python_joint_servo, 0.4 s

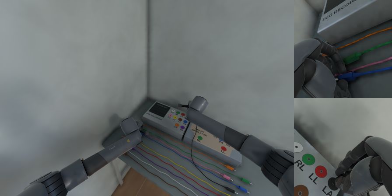R joints 46 44 -56 74 24 -55 69, 736 -263 91, 11 -1 -99, 95 -30 11, 2, tips 16 39 123, 24 56 125, 6 58 124, -14 42 57. L joints 31 25 -51 82 13 -57 49, 628 67 2, 1 -1 -100, -99 15 -1, 2, tips 17 -33 107, 25 -59 109, 6 -44 75, -13 -40 67. Torso joints 619. Base. Camera 135 3 668, 80 2 -61, 3 -100 0
right.servo_j([0.801, 0.765, -0.970, 1.296, 0.426, -0.965, 1.206])
right.gripper.move(0.002)
right.move_thumb(0.016, 0.039, 0.123)
right.move_index(0.024, 0.056, 0.125)
right.move_middle(0.006, 0.058, 0.124)
right.move_ring(-0.014, 0.042, 0.057)
left.servo_j([0.546, 0.434, -0.884, 1.438, 0.221, -0.994, 0.861])
left.gripper.move(0.002)
left.move_thumb(0.017, -0.033, 0.107)
left.move_index(0.025, -0.059, 0.109)
left.move_middle(0.006, -0.044, 0.075)
left.move_ring(-0.013, -0.040, 0.067)
torso.move(0.619)
base.move(0.000, 0.000, 0.000)

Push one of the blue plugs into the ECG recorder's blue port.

right.servo_j([0.793, 0.732, -0.983, 1.231, 0.407, -0.921, 1.209])
right.gripper.move(0.000)
right.move_thumb(0.021, 0.071, 0.107)
right.move_index(0.022, 0.038, 0.117)
right.move_middle(0.006, 0.042, 0.116)
right.move_ring(-0.013, 0.042, 0.057)
left.servo_j([0.553, 0.427, -0.886, 1.420, 0.227, -0.989, 0.858])
left.gripper.move(0.000)
left.move_thumb(0.018, -0.035, 0.107)
left.move_index(0.025, -0.054, 0.106)
left.move_middle(0.006, -0.044, 0.073)
left.move_ring(-0.013, -0.040, 0.065)
